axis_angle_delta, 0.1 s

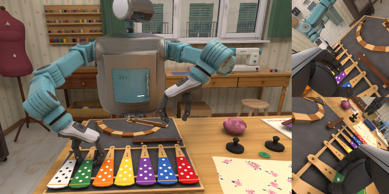R 621 -116 25, 0 0 -100, 1 100 0, 28, tips 15 21 125, 21 62 125, 4 65 125. L 580 159 144, 0 0 -100, 1 100 0, 41, tips 15 -19 124, 21 -75 125, 4 -75 125. Base. Camera 1112 49 385, -95 3 -30, 3 100 -1

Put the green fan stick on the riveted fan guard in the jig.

right position: 0.0 0.0 1.5; rotation: 0.97 0.20 0.11 0.1; gripper: 1.2; thumb: 0.0 0.6 -0.1; index: 0.0 -0.3 -0.1; middle: 0.0 -0.2 -0.1
left position: 0.0 0.0 0.0; gripper: 4.2; thumb: 0.0 0.0 0.0; index: 0.0 0.0 0.0; middle: 0.0 0.0 0.0
base: 0.0 0.0 0.0
